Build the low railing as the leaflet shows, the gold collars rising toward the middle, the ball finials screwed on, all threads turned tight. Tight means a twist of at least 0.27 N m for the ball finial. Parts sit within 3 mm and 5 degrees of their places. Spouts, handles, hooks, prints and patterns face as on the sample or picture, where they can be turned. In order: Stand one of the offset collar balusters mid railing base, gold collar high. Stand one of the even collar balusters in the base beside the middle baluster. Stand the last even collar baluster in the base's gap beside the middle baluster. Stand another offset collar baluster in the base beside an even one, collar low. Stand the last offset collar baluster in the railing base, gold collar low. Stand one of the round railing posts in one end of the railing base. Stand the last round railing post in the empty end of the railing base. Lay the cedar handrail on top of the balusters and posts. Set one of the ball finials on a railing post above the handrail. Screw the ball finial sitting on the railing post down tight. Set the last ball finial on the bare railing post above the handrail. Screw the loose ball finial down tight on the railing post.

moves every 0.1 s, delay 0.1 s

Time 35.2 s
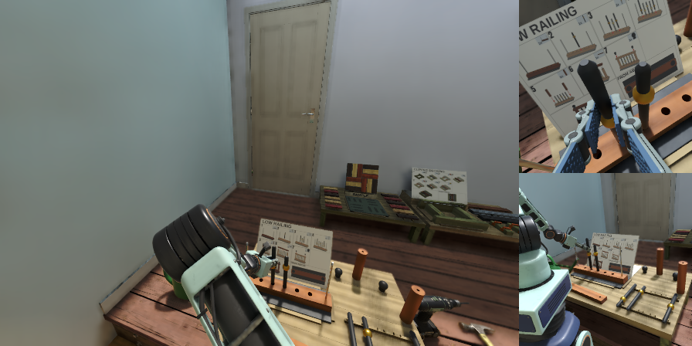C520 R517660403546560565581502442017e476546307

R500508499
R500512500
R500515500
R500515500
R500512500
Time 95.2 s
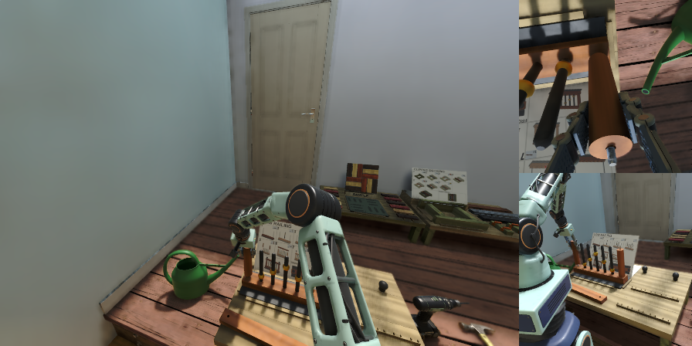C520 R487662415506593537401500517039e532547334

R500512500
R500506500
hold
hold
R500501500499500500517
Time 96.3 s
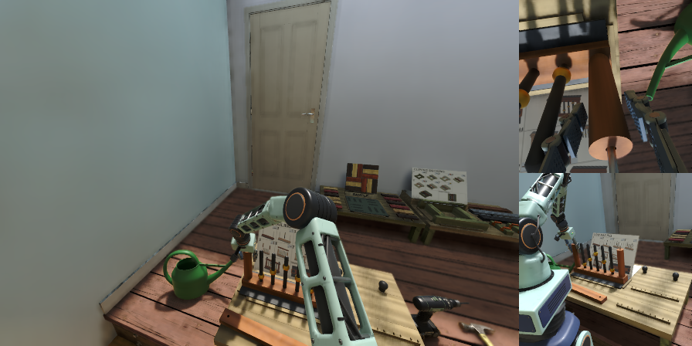C520 R487666415506593537401500517056e531550336

R499486495
R498480490500498500500e508486491
R497479486499493500500
R498488483498488499500
R497501479497484499500
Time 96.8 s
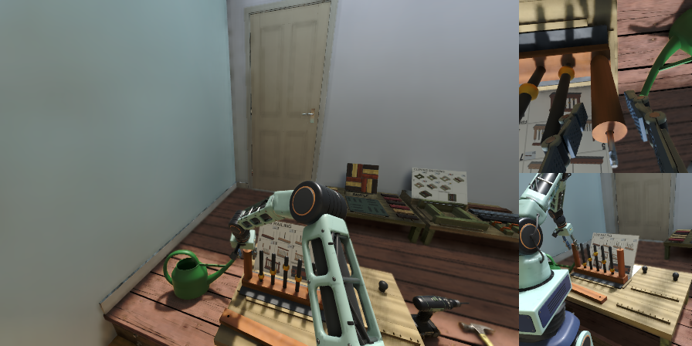C520 R486658410503593536400500510056e533545332

R498511476497482499500
R502516475497482499500
R505517473497481498514
R508518473497481498500
R511518473496482498500e521503499
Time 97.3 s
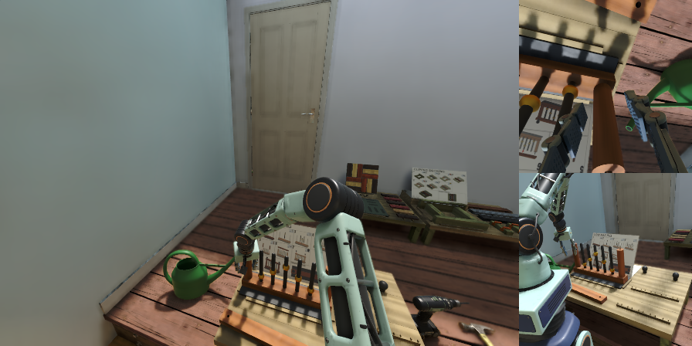C520 R487665397495595531403503476059e540542330

R516518471496482498500e524504499
R519516472497482498500
R521516471497482498500
R523516470497481498500
R524515469497481498500
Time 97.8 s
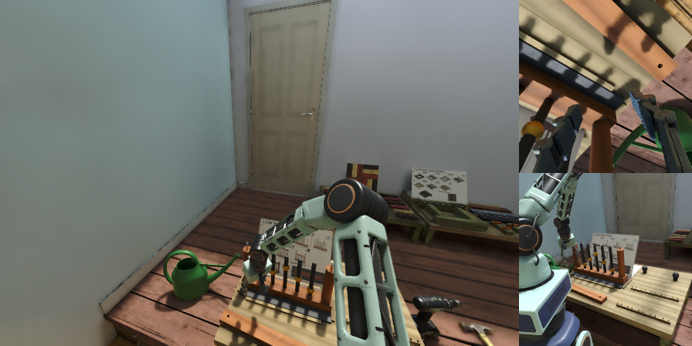C520 R497674381489597523417504444070e551542328

R524514469497482498500
R522514469497482498500e526506495
R520516469497481499500
R517517470497482499500
R514517474497483499500
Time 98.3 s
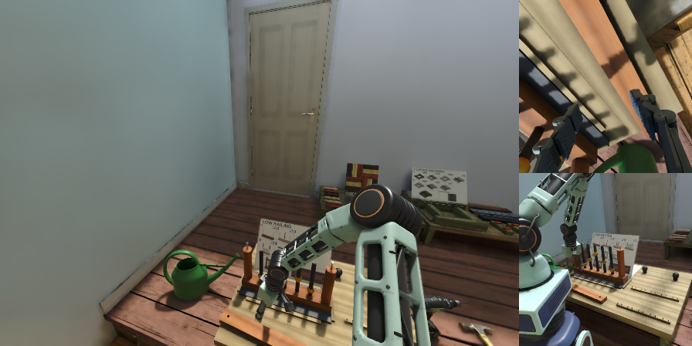C520 R508682365485598514442503418070e564544325

R510517478497484499500
R506515485498488499500
R503513491498492499500
R501508497499496499500
hold
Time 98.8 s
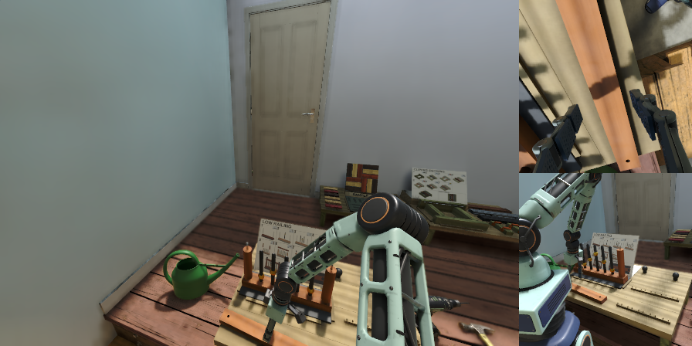C520 R512690356484598507462500407070e570550326

R500500500
R500500500500500500500
hold
R500500500
R500505500
R500514500
R499523500e498518512
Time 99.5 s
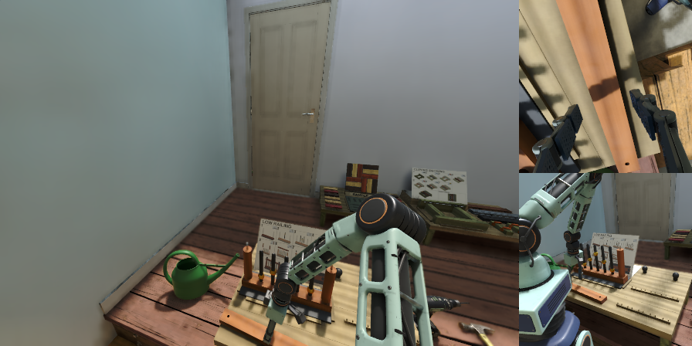C520 R513691356484598507463500407070e569551327

R500528500e497522514
R500526500
R500520500
R500513499
hold
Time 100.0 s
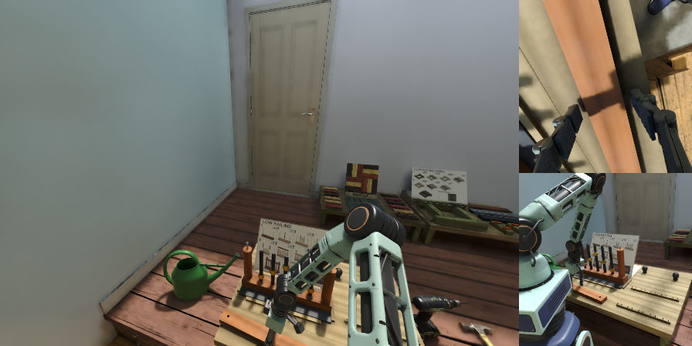C520 R512704356484598506463500407070e567561333

R500501501500500500500
R500500501
R500500500500500500460
R500499499500500500460
R500499500500500500460
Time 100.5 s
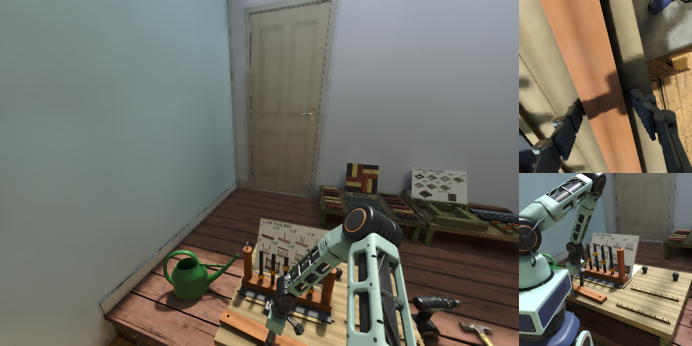C520 R512705356484598506463500407070e567562334

hold
hold
hold
R500500500500500500460
R500500500500500500460
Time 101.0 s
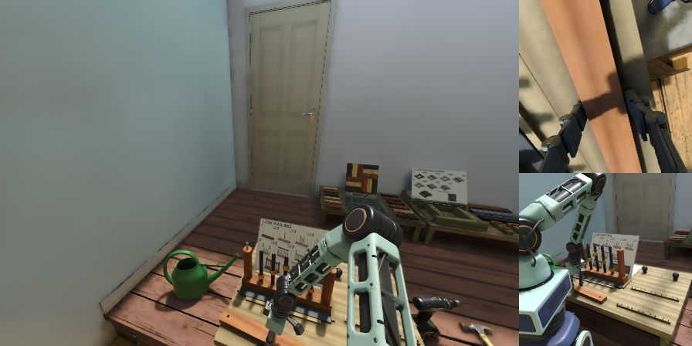C520 R512705356484598506463500407050e567562334

R500500500500500500490
R500500500500500500490
R500495500500500500490
R500485500
R502472504
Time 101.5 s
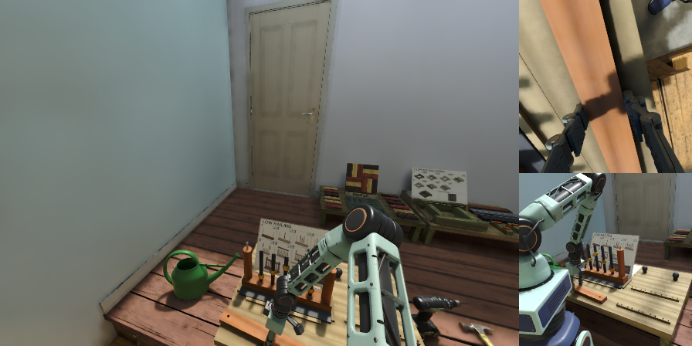C520 R512705356484598506463500407049e567561334

R505461511500499498500e511476481
R508455518
R510453523501499498500
R511453524501498498500
R511451525501498498500e514484479
